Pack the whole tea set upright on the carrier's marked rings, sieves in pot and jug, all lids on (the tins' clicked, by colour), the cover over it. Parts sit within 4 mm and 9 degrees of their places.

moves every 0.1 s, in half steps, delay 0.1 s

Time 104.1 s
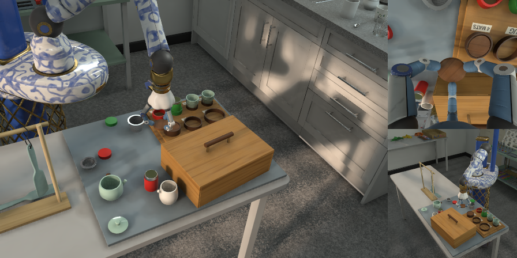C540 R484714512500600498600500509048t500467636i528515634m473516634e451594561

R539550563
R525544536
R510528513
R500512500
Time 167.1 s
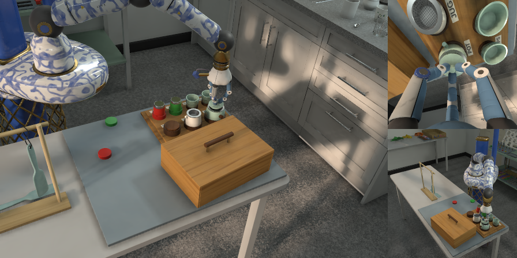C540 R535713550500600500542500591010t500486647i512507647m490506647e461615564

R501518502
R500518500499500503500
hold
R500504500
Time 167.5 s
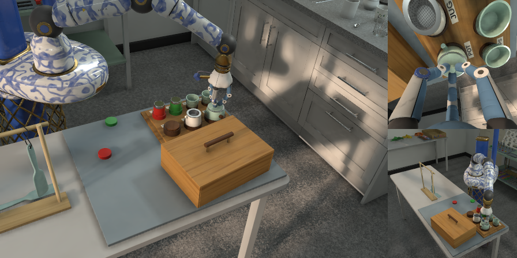C540 R535716550496600499542502591010t500486647i513507647m490506646e463621563

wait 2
R500502500t500504498i495497497m503497498
Rt500501500i499500500m501500500
R500504500t500499500i501500500m499501500
Rt500498500i501501500m498501500
R500502500t500498500i502501500m498501500
R500494500t500497499i503502500m497502500
R499476498t500493499i508505500m491505500
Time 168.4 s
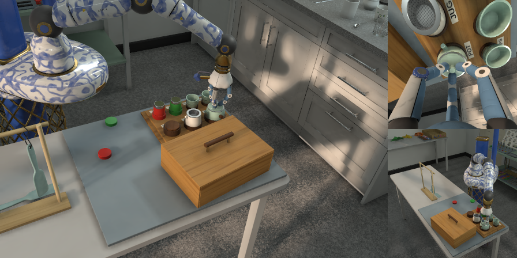C540 R535716550496600499542502591015t500483648i514508647m488507646e463621563

R492458495t500488499i511506499m488507500
R461460479t500485500i513508500m485508501
R425476462t500484500i514508500m485508501
R403490449i509505500m490506500
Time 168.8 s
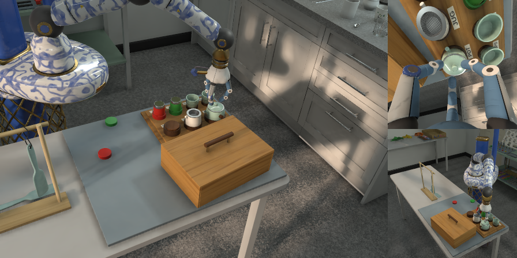C540 R530710547497600499542502591044t500469647i526515647m475514647e461613563

R398502445500500500500t500495500e461426491
R398510445e466440486
R398512445e469448479
R399512447e469454472
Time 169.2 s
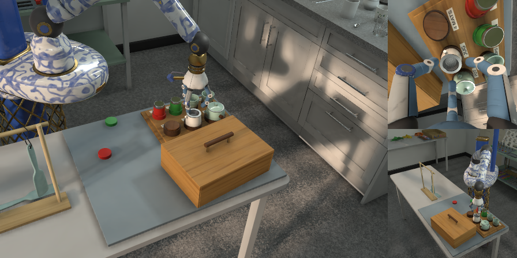C540 R508710535497600500542502591060t500462647i533519647m467519647e452596561

R399516447e471462468
R399518447500500500500e472466463
R400518444e474470457
R401518446e476476454
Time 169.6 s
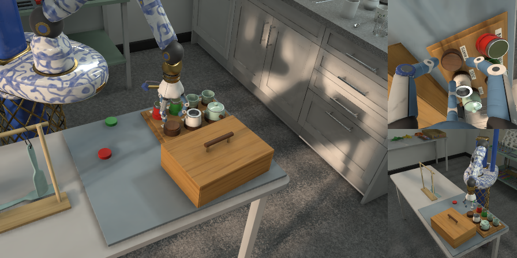C540 R487714524498600500542501591060t500462647i533519647m467519647e446587554

R401520446500500500500e475480448
R400520444
R401522446
R404524447
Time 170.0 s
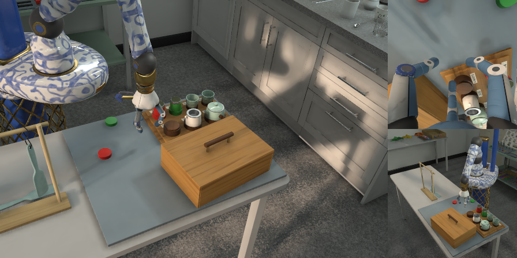C540 R465718513499600500542501591060t500462647i533519647m467519647e440583542

R404526447500500500500
R403528445
R406530447
R415534454
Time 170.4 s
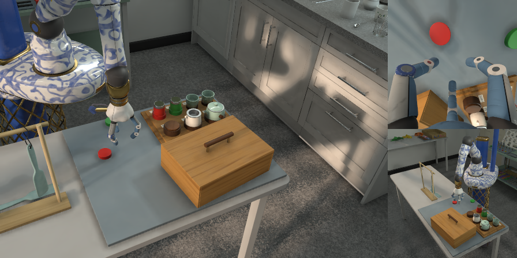C540 R445724501499600500542500591060t500462647i533519647m467519647e433582525

R432536462
R456528475
R482518490497500499500
R496508498
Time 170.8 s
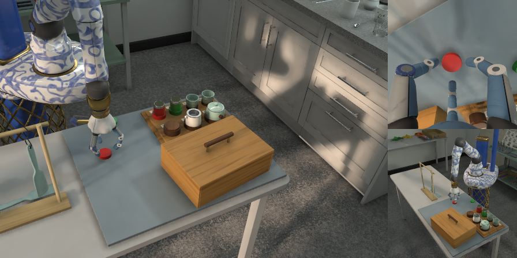C540 R432730495499600500542500591060t500462647i533519647m467519647e426586510

hold
hold
hold
hold
R502516499
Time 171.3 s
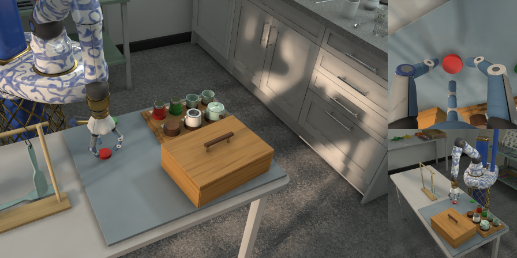C540 R432731495499600499542501591060t500462647i533519647m467519647e426587509

R503532501
R503530501
R500514500
R500504500
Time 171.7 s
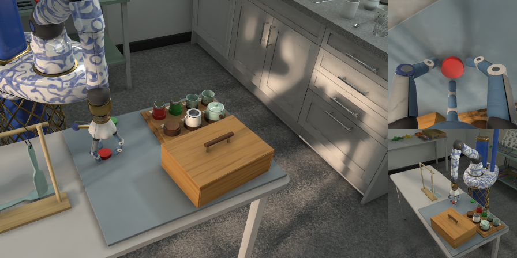C540 R433736495499600499542501591060t500462647i533519647m467519647e427591505

hold
R500500500
hold
Rt500503500i497499500m502499500
Rt500506500i496498500m504497500
Ri496497500
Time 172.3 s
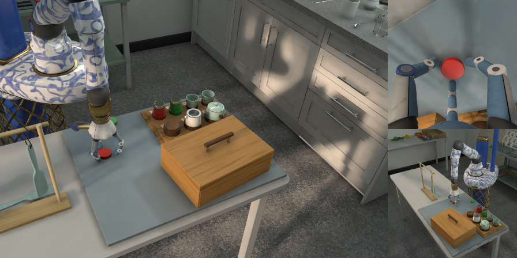C540 R433736495499600499542501591059t500462647i533519647m467519647e427592505

Rt500506500i496497500m504497500
Rt500505500i496497500m504498500
Rt500506500i496498500m504498500
Rt500506500i495498500m504498500
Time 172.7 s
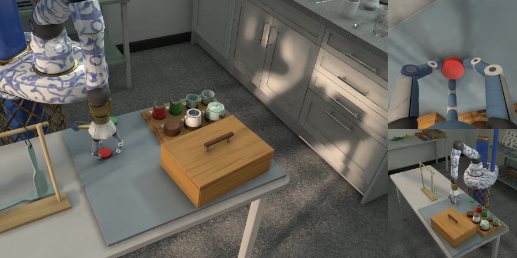C540 R433736495499600499542501591047t500470647i528516647m472516647e427592505

Rt500502499i498499499m501499499
Rt500504498i494496498m506497498
Rt500507497i490493496m510494496
R500496500t500509497i488492496m512493496
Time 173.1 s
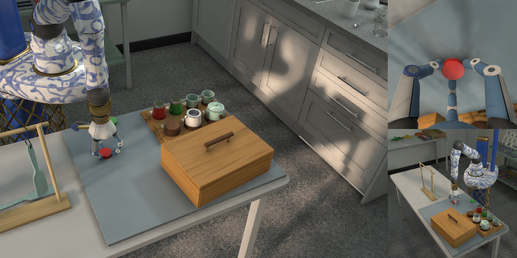C540 R433736495499600499542501591044t500472647i526516647m473515646e427592505

R501478502
R508458509m511494496
R527446533t500509497i489494496
R547442558
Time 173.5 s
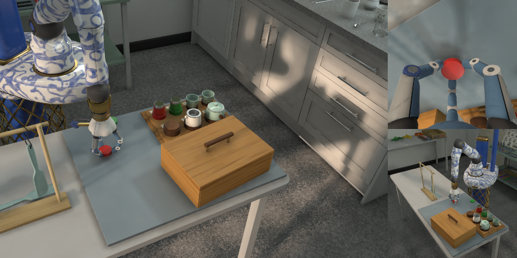C540 R433732495499600499542501591042t500472647i526515647m474515646e427588509

R561448575502500499500e528458603
R567456581e529470604
R570466583e526480604
R571470585e520486598
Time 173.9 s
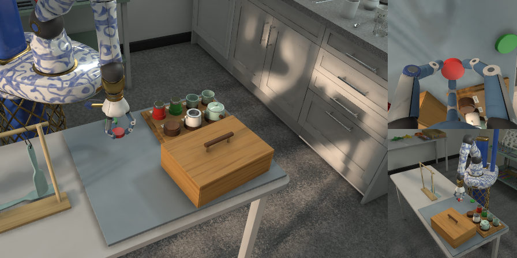C540 R445721509500600499542501591042t500472647i526515647m474515646e432579529

R570474586
R572478587
R572482587
R572482587
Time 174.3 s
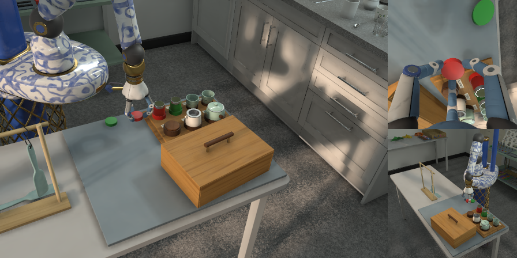C540 R460715527500600499542501591042t500472647i526515647m474515646e435577549

R568486583
R563494576e511516564
R545504554
R524510532
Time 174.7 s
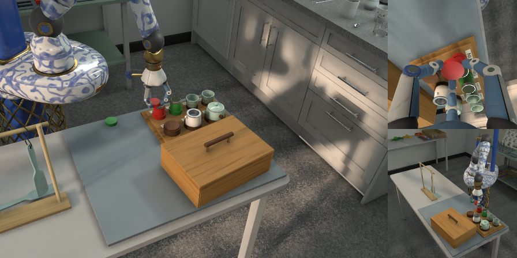C540 R475713544500600499542501591042t500472647i526515647m474515646e438579564

R509508511
hold
hold
hold
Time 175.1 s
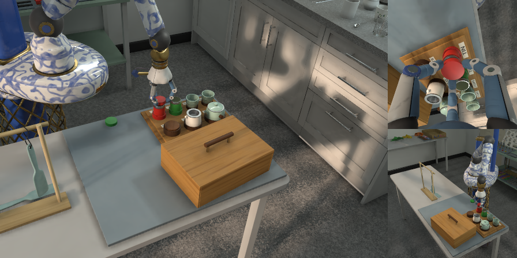C540 R479714549500600499542501591042t500472647i526515647m474515646e439582567

hold
R499506498501500502500
R500512496
R500516496501500502500
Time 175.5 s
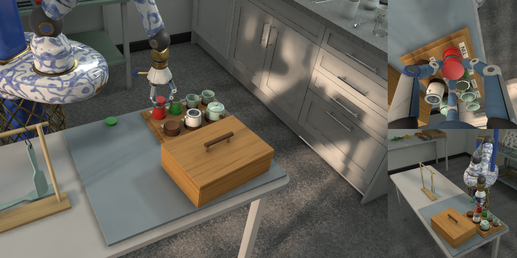C540 R478714548500600499542501591042t500472647i526515647m474515646e440582567

R499516498
R499510498
hold
R500500500
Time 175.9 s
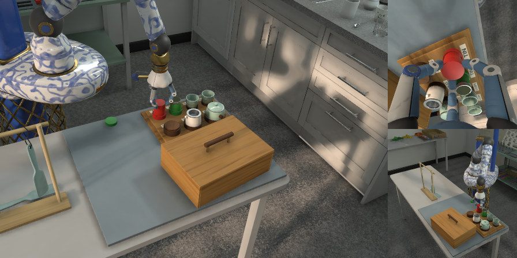C540 R478718548499600500542501591042t500472647i526515647m474515646e442584566

hold
Rt500512495i484490493m515492494
R500502500t500523489i471483483m528484485
R500504500t500534481i459476469m540477471
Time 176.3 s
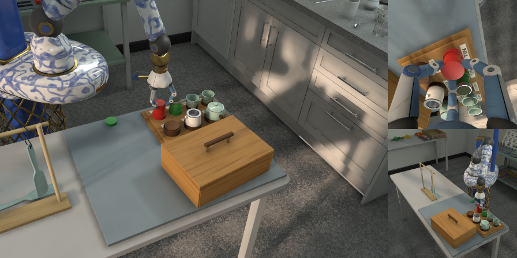C540 R478718548499600500542501591041t500473646i526515646m474515646e442584566

R500512500t500534480i459476468m541476469
R500518500
R500522500
R500524500i459477470
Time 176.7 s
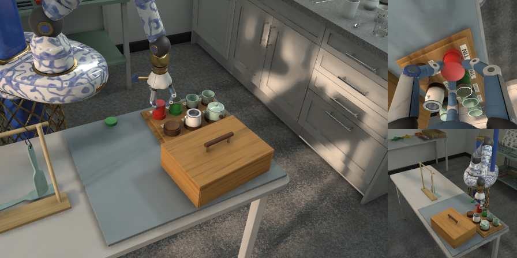C540 R478719548499600500542500591039t500474645i525514645m475514645e443585565

hold
hold
R501508502
R501498502
R500498500
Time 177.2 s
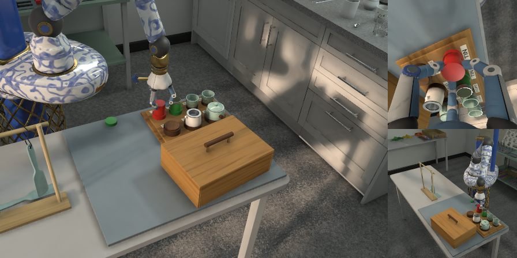C540 R478719548499600500542500591039t500474645i525514645m475514645e443585565

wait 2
Rt500526487i467481480m533481480
R502502499t500509497i488493496m513493496
Rt500499500i500500501m500500501
R500502500498500501500t500499500i501500500m499500500
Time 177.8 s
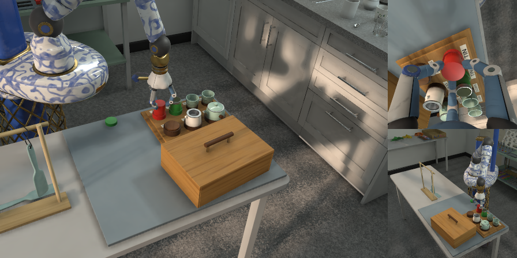C540 R478719548499600500542501591041t500473645i526515646m474515646e443584565

Rt500499500i501500500m499500500
Rt500498499i501501499m499501499
R500498500t500497499i502501499m498501499
R500492500t500497500
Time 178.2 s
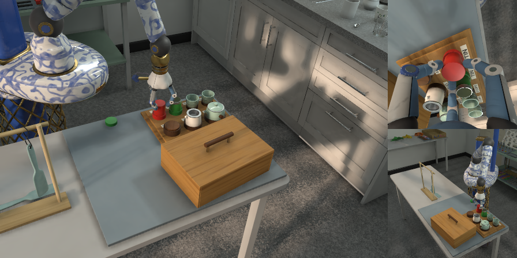C540 R478719548498600499542501591046t500471645i528516646m472516646e443585566

R500474500t500499500i501501500
R500456500t500498501m499501501
R500444500t500497501i501501501m499501501
R498446501
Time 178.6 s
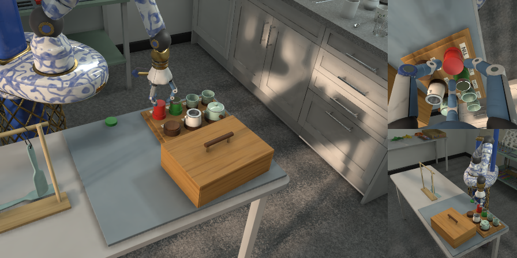C540 R478712548498600499542501591050t500468645i529517646m470517646e439582566

R498466501t500498501
R500488500t500498501
R502498499i501500500
hold
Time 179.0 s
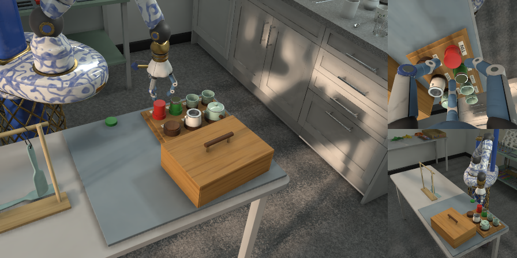C540 R478706548498600499542501591054t500465646i530518646m470517646e434577567

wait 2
B503505502
B508514506
B514525510
B519534514
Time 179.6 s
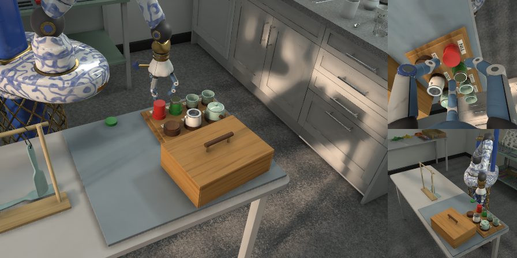C540 R480706550499600500542501591054t500465647i531518646m470517646e437577569

B523542517
B527549520
B529554522
B532558524
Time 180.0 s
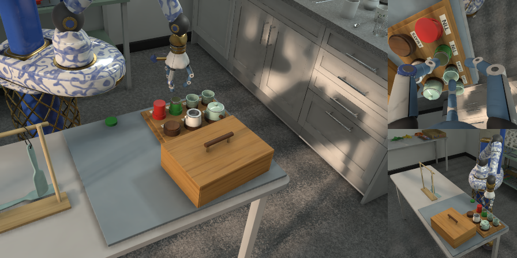C540 R496706567498600499537501593054t500465647i531518646m470517646e452577584

B532559525
B533560525
B531558524
B529553522
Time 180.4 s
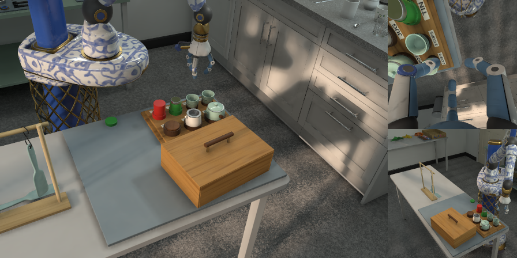C540 R518706594498600499530501595054t500465647i531518646m470517646e472577607

B526547519
B523541516
B518533513
B513523510
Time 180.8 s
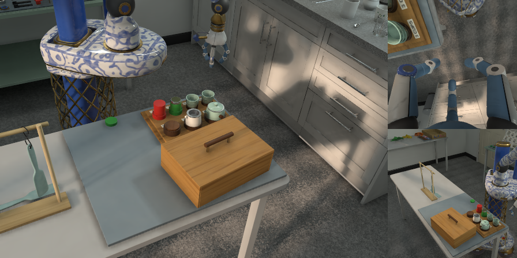C540 R535706617498600499525501597054t500465647i531518646m470517646e488577628

R497498497502500499500 B507513506
hold
hold
hold
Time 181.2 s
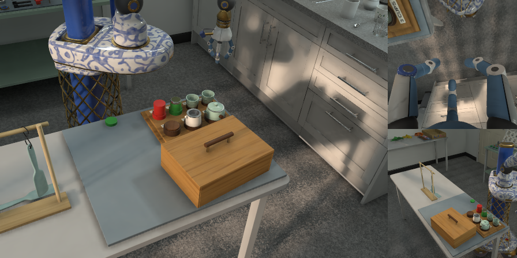C540 R540706625498600499523501597054t500465647i531518646m470517646e493577634

hold
R493492481t500498500i502501500m497502500
R482484457500502500500t500497500
R471484427500506500500i502501500
